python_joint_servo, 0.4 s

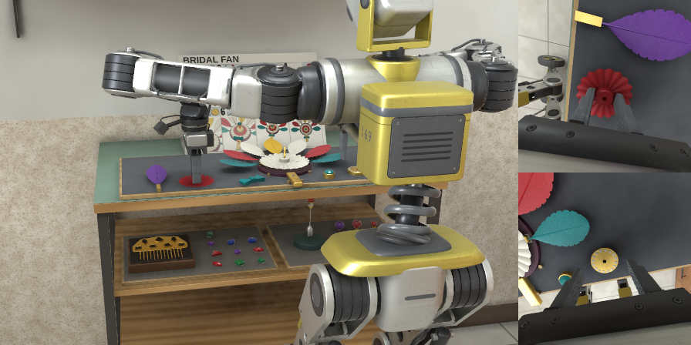R joints 91 32 -98 111 88 -82 80, 388 -86 62, 0 0 -100, -2 -100 0, 70. L joints 105 68 -121 109 -91 71 128, 400 336 29, 1 0 -100, 100 -2 1, 32. Torso joints 374. Base. Camera -1064 510 561, 92 -21 -34, -22 -98 1
right.servo_j([1.591, 0.558, -1.717, 1.936, 1.534, -1.435, 1.398])
right.gripper.move(0.070)
left.servo_j([1.825, 1.194, -2.117, 1.898, -1.583, 1.240, 2.233])
left.gripper.move(0.032)
torso.move(0.374)
base.move(0.000, 0.000, 0.000)

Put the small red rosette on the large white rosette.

left.servo_j([1.825, 1.194, -2.117, 1.898, -1.583, 1.242, 2.232])
left.gripper.move(0.026)
